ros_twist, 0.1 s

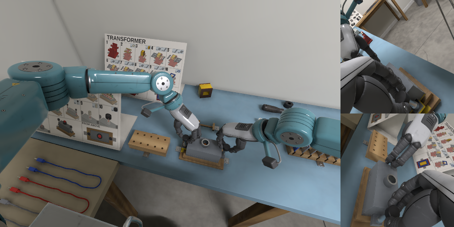R 436 -97 101, 0 0 -100, 48 88 0, 17, tips 14 30 124, 25 62 125, 7 63 126. L 439 49 101, 0 -1 -100, 21 98 -1, 17, tips 16 -31 124, 24 -64 125, 6 -63 125. Base. Head 15 48. Camera 121 21 577, 65 17 -74, 26 -97 0

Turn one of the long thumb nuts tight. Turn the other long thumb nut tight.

right_twist: {linear: {x: 0.000, y: 0.000, z: 0.000}, angular: {x: 0.02, y: 0.00, z: -1.80}}
right_gripper: {position: 0.002}
right_thumb: {thumb_x: 0.000, thumb_y: 0.000, thumb_z: 0.000}
right_index: {index_x: 0.000, index_y: 0.000, index_z: 0.000}
right_middle: {middle_x: 0.000, middle_y: 0.000, middle_z: 0.000}
left_twist: {linear: {x: 0.000, y: 0.000, z: 0.000}, angular: {x: -0.01, y: 0.01, z: -1.69}}
left_gripper: {position: 0.003}
left_thumb: {thumb_x: 0.000, thumb_y: 0.000, thumb_z: 0.000}
left_index: {index_x: 0.000, index_y: 0.000, index_z: 0.000}
left_middle: {middle_x: 0.000, middle_y: 0.000, middle_z: 0.000}
cmd_vel: {linear: {x: 0.000, y: 0.000}, angular: {z: 0.00}}
head: {pan: 0.00, tilt: 0.00}
